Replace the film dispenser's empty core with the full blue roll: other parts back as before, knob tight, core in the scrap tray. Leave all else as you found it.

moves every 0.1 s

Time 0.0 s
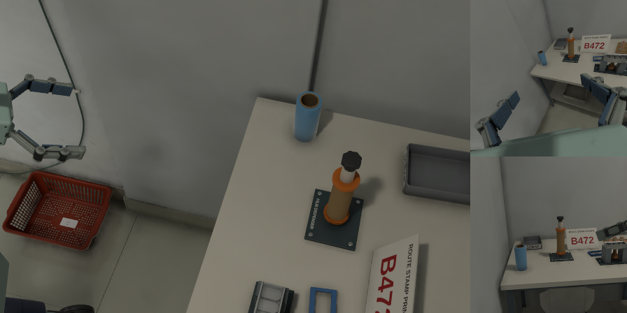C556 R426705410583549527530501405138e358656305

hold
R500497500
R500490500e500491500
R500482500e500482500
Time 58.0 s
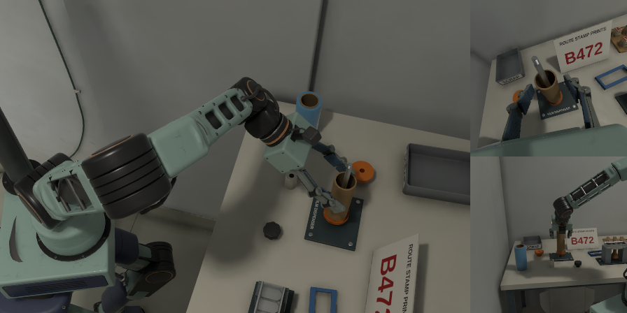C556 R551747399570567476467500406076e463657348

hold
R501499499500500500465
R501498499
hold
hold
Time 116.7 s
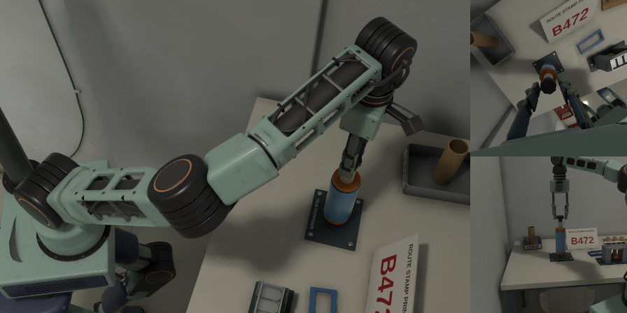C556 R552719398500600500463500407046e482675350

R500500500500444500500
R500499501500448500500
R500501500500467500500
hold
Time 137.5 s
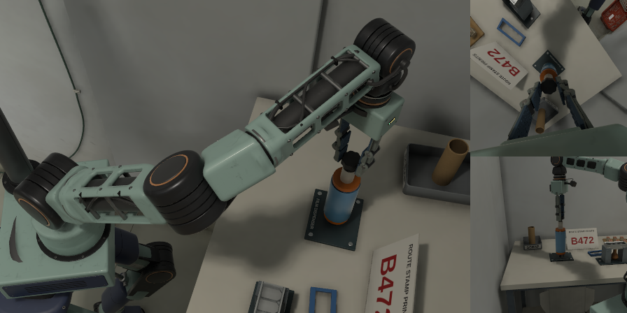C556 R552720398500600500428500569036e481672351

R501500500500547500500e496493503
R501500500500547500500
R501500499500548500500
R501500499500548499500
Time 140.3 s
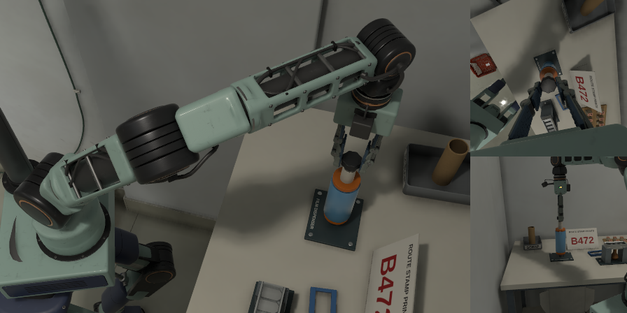C556 R552720398500600500594500466035e472658362

hold
hold
hold
R500500499
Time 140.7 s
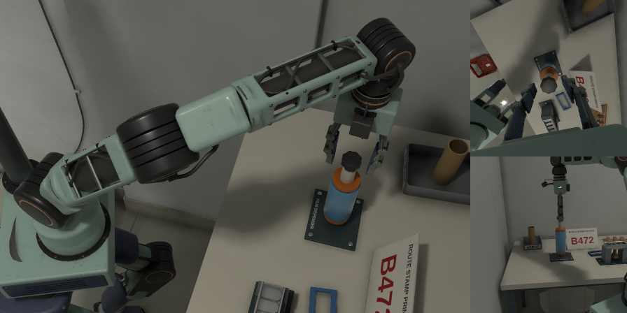C556 R552720398500600500594500466070e472658362

hold
hold
R500498500
R500488500
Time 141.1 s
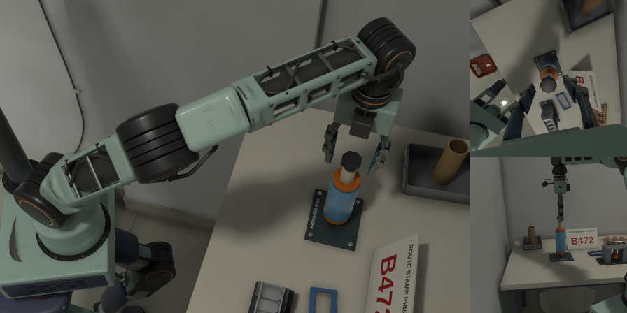C556 R552719398500600500594500466070e472658362

R499476500
R493469500
R485466499
R473469497
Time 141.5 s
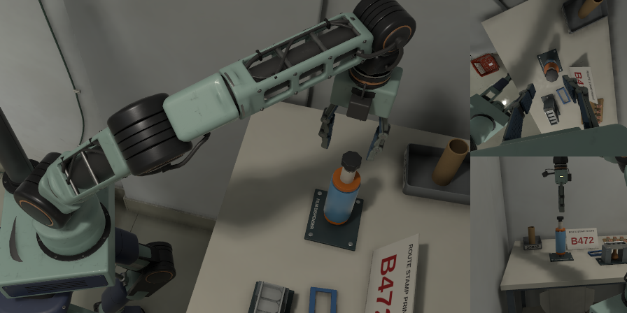C556 R547705398500600500594500466070e470656364

R465476496
R468484497
R475489498
R487494499
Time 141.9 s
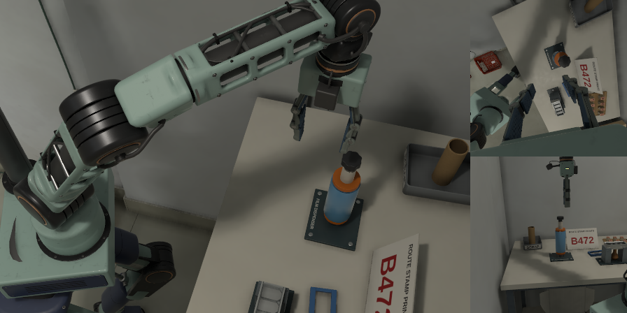C556 R535699396501600500594499466070e456647362

hold
hold
hold
hold
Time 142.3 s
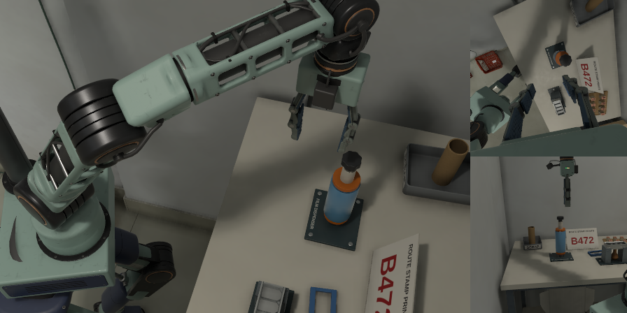C556 R535698396500600500594500466070e456647362

hold
hold
hold
hold
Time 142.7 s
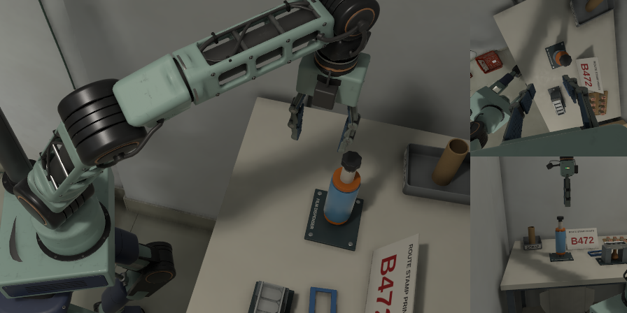C556 R535698396500600500594500466070e456647362

hold
hold
hold
hold
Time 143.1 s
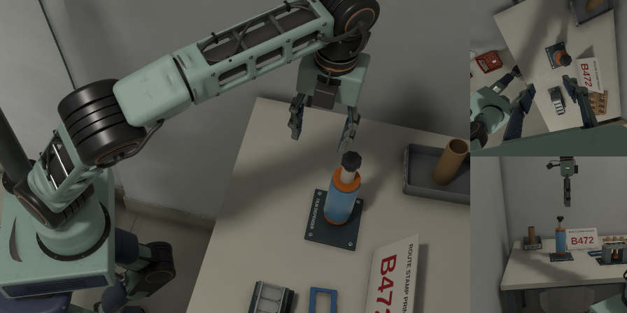C556 R535698396500600500594500466070e456647362

done
